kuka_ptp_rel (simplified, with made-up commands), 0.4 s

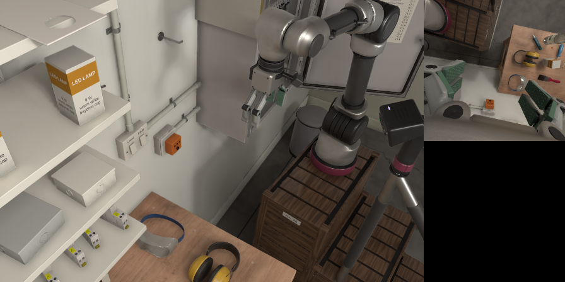R joints -83 3 83 0 94 83, 382 346 466, 0 0 -100, 0 100 0, 112. Camera 2 1089 1106, 44 -59 -68, -78 -62 4

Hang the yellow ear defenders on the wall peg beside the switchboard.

PTP_REL {A1 -0.72, A2 5.31, A3 4.80, A4 -0.23, A5 -10.29, A6 -7.26}
GRIP(39.2)
